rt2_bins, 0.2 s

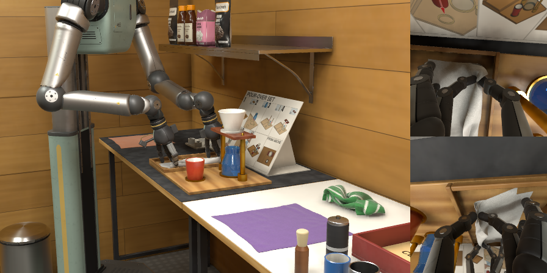R 361 -115 840, 30 18 -94, -60 80 -4, 0, tips 0 -11 143, 23 83 142, 0 6 144, -23 87 142. L 521 -3 840, 26 15 -95, 59 -80 4, 0, tips 0 7 143, 23 -84 142, 0 -10 144, -23 -83 142. Base. Camera 937 -1984 1333, -23 95 -20, 97 23 -1

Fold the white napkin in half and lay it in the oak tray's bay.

0 128 128 128 128 128 128 202 128 118 130 128 135 123 128 141 131 128 130 126 128 128 128 128 128 128 203 128 139 130 128 124 126 128 117 132 128 123 124 128 128 128
